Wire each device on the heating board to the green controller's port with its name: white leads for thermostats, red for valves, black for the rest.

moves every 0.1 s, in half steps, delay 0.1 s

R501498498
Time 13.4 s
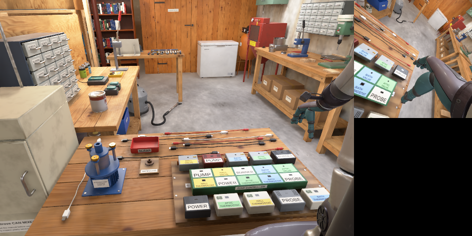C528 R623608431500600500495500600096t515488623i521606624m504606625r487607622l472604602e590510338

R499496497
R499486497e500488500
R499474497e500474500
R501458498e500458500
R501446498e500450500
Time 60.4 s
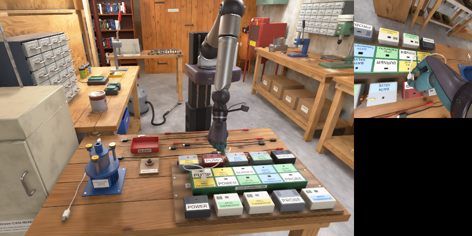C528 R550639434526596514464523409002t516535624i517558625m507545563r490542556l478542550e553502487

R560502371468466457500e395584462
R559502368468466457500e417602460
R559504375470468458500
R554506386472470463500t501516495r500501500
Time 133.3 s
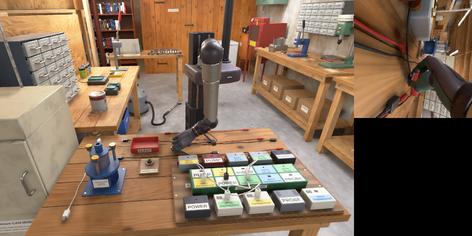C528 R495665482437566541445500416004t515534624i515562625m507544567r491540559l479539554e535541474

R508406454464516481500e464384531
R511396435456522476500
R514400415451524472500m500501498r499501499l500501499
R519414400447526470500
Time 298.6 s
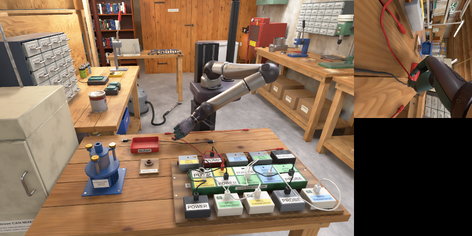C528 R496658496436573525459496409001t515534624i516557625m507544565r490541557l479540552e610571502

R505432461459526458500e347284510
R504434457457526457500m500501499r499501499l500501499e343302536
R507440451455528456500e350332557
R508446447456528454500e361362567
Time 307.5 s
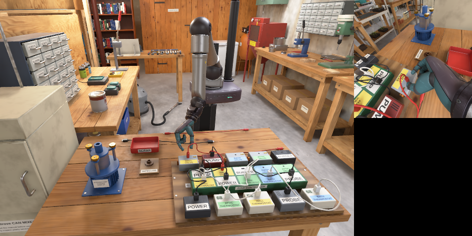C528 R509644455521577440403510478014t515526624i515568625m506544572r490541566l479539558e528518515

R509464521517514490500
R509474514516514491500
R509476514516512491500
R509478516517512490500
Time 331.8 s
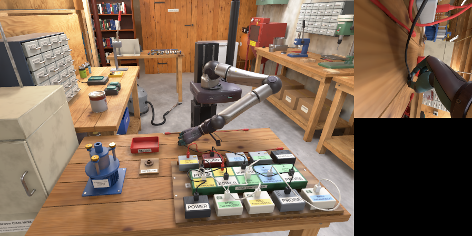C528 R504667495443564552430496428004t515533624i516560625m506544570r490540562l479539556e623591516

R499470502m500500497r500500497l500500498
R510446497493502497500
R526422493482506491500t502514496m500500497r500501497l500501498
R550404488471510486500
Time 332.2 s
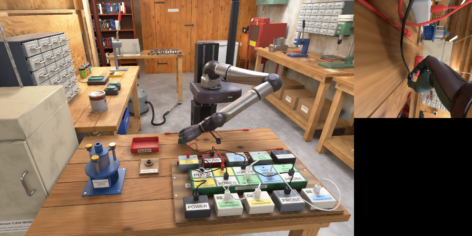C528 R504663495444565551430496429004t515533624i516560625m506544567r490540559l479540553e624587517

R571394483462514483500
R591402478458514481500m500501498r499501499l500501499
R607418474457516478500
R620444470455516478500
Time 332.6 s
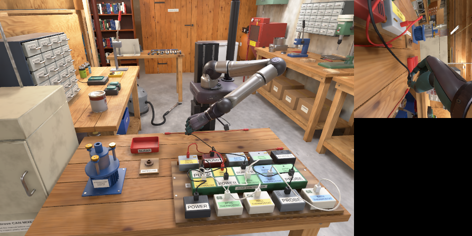C528 R515646492453579540425488435004t515533624i515561625m506544564r490541557l479541552e628567527

R629466468455516478500r500501499
R634482465454516480500
R635492464456516480500
R634496465457516478500
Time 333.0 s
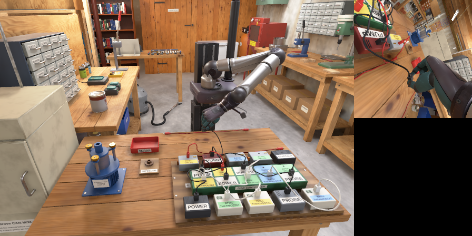C528 R538639485467592520417482446005t515533624i515561625m506545563r490542556l478541551e635561548

R634498465455514478500
R636498466455516478500e515548598
R636498466455516478500e512558595
R636500466455516478500
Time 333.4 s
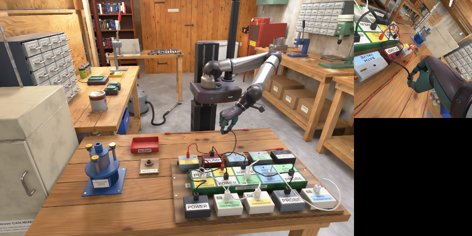C528 R562639478479598497411480460005t515533624i515561625m506545563r490542556l478541551e639568566

R636500466455514478500
R636502466455514478500
R636502466457514478500
R636502466457516478500
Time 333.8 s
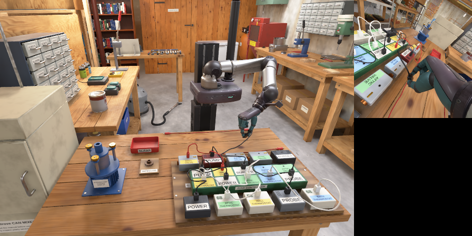C528 R586639471490596472405482473005t515533624i515561625m506545563r490542556l478541551e640579579

R637502464455516478500
R632504466457514478500
R620506470461512480500
R598516477468510483500
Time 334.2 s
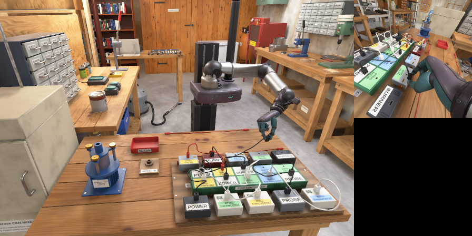C528 R610639463497586449402488486005t515533624i515561625m506545563r490542556l478541551e639591584

R569532483477508489500
R540542490486504492500
R517540496
R504530500
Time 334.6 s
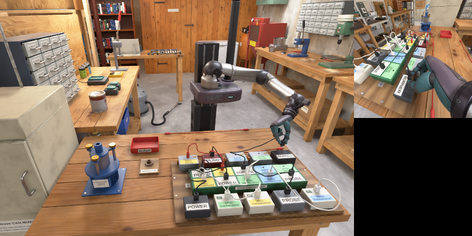C528 R624644459500577436400494493005t515533624i515561625m506545563r490542556l478541551e637601583

hold
hold
hold
hold
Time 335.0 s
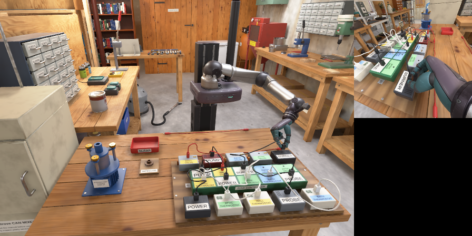C528 R625648459501576436400495492005t515533624i515561625m506545563r490542556l478541551e637603583

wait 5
R496498500
hold
hold
hold
R499502502498504499500
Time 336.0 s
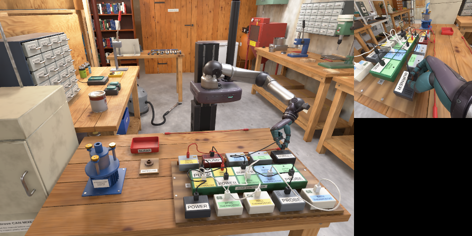C528 R625647459501577436400495492005t515533624i515561625m506545563r490542556l478541551e637603583

R500506500496508499500
R500510500
R498512499
R497514501
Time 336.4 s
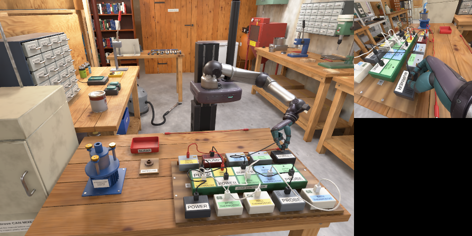C528 R625649459499576434400495496005t515533624i515561625m506545563r490542556l478541551e637604582

R497516501
hold
hold
R499504502
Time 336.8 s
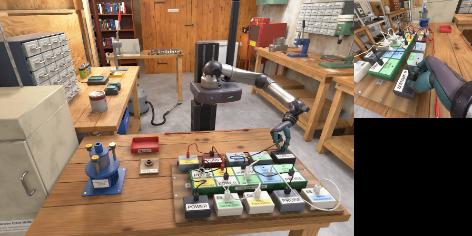C528 R625651459499575434400495496005t516533624i515561625m506545563r490542556l478541551e637605582

hold
Rt500513496
hold
hold
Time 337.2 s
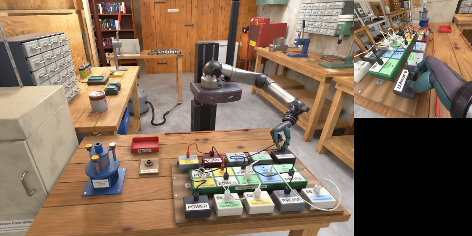C528 R625651459499575434400495496005t516533624i515561625m506545563r490542556l478541551e637605582

Rt501522492i504477490
Rt503533484i507467482m500500501
R497506501t503535483i507466481
R497510501m500500499
R499514502i507466481m500500499r500501500
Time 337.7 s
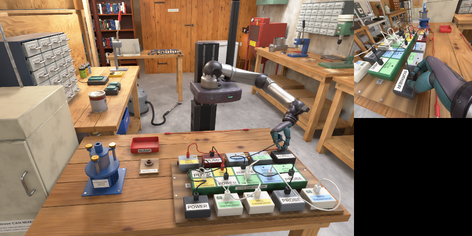C528 R625651459499575434400495496003t516534624i516560625m506545564r490542556l478541551e636605582

R499516502
hold
hold
hold
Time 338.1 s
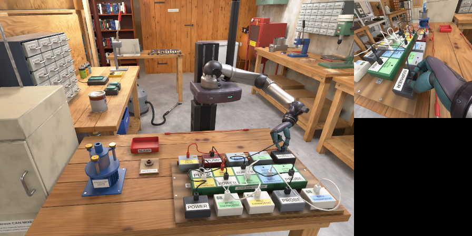C528 R625652459499575434400495496003t517534624i516560625m506545563r490543556l478541551e636606582

hold
R498508499
hold
hold
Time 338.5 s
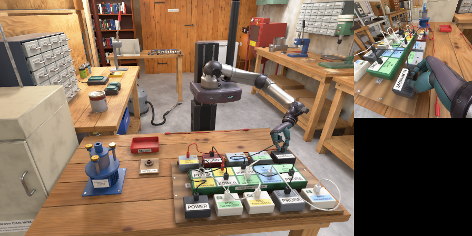C528 R625652459499575434400495496003t517534624i516560625m506545563r490543556l478541551e636606582

R498512499502500501500
R500516500501502503500
R501518498501510503500
R503520499501518503500
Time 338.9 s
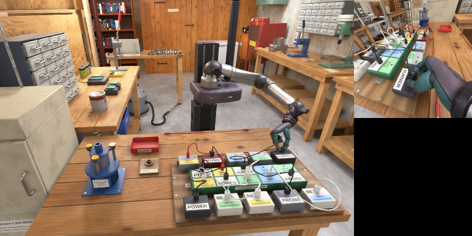C528 R625653459499575434400495496003t517534624i516560625m506545563r490543556l478541551e636607582

R503522499502522501500
R502522501502518501500
R498524499503498499500
R496524500504478500500
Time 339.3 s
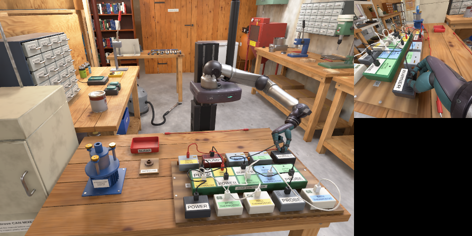C528 R626653459491574434400493506003t517535623i517561625m506545563r490543556l478541551e637608578

R494524500504462500500
R494522500504460500500
R496510499503480499500
R499498497503504499500
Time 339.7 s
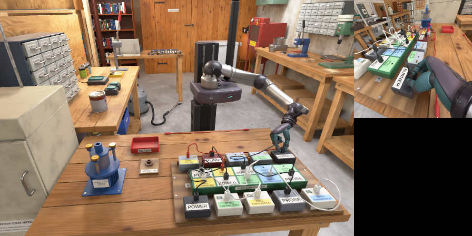C528 R625654459502575434401493490003t520535623i516561625m506545563r490543556l478541551e636608584

R501492496503518499500
R501488496500518500500
Rt502534483
R498490499
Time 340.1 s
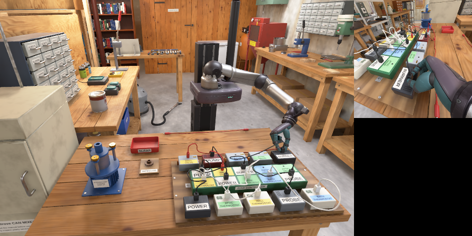C528 R625653459499576435400494494003t518535623i516561625m506545563r490543556l478541551e636607583

hold
hold
R497498501500500500500
hold
